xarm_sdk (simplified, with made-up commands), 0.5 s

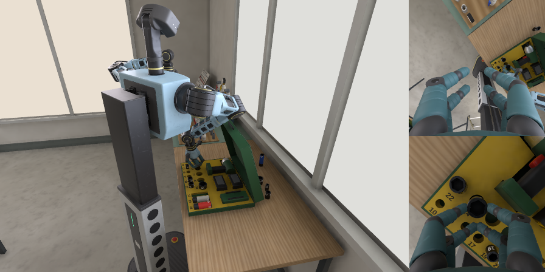R 283 41 65, 23 4 -97, 19 -98 1, 28, tips 19 -21 130, 19 23 131, -19 5 126, -19 -5 126. L 331 301 437, 0 0 -100, 34 -94 0, 24, tips 19 20 131, 19 -20 131, -19 -20 131, -19 20 131. Base. Camera -451 -784 812, 63 64 -45, 71 -70 -1
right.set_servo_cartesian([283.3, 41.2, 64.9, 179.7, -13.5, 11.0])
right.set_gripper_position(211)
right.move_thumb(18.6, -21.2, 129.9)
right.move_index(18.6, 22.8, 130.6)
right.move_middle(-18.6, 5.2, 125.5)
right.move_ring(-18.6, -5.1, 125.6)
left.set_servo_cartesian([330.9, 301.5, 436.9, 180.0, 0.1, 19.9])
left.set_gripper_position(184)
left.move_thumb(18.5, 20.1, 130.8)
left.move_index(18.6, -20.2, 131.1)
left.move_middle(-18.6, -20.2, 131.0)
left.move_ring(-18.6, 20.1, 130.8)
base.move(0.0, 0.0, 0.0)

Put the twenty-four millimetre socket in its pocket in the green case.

right.set_servo_cartesian([287.1, 42.5, 59.5, 178.6, -12.2, 11.2])
right.set_gripper_position(98)
right.move_thumb(18.6, 2.8, 119.9)
right.move_index(18.6, -16.2, 109.6)
right.move_middle(-18.6, -13.6, 113.6)
right.move_ring(-18.6, 13.8, 113.6)
left.set_servo_cartesian([330.8, 301.5, 436.9, 180.0, 0.0, 19.9])
left.set_gripper_position(183)
left.move_index(18.6, -20.7, 130.8)
left.move_middle(-18.6, -20.6, 130.8)
left.move_ring(-18.6, 20.9, 130.3)
